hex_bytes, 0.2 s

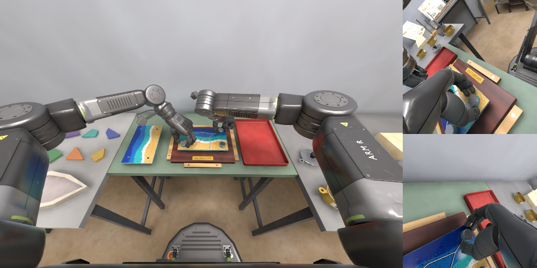R 92 461 440, -1 100 -1, 82 1 58, 31, tips 15 24 125, 24 69 125, 6 70 125, -10 40 66, -22 39 59. L -78 460 359, 0 100 0, -93 0 37, 31, tips 15 -24 124, 24 -70 125, 6 -70 125, -10 -41 66, -21 -39 60. Base. Head 0 46. Camera 528, 0 75 66, 100 0 0

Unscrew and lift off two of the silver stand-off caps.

7F87FB7FA800800800ADF80080080080080080080080080080080080080080080080A7F67FB800800800AC1800800800800800800800800800800800800800800800800800800800800
